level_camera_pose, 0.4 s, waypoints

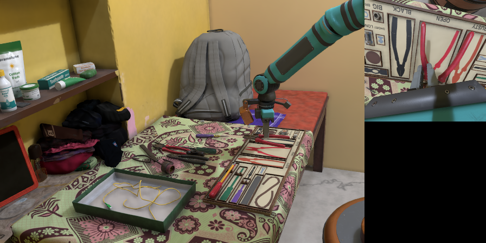R 300 650 1450, -1 100 0, -5 0 -100, 11. Base. Camera 725, -3 36 93, 100 8 0
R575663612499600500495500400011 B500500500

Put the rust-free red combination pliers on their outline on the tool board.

R577672612500600499494499400000
